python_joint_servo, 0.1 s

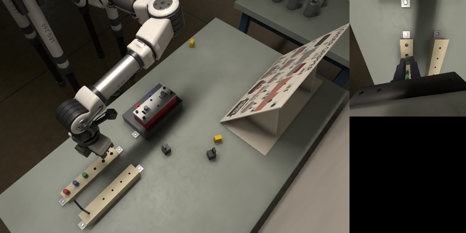R joints -10 98 96 101 84 83 -12, 638 -329 82, 1 0 -100, 98 21 1, 12. Torso joints 671. Base. Camera 1019 -390 823, -35 36 -87, 74 67 -2
arm.servo_j([-0.177, 1.712, 1.677, 1.754, 1.459, 1.441, -0.204])
arm.gripper.move(0.012)
torso.move(0.671)
base.move(0.000, 0.000, 0.000)

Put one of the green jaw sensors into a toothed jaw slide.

arm.servo_j([-0.285, 1.729, 1.638, 1.829, 1.434, 1.474, 0.131])
arm.gripper.move(0.000)
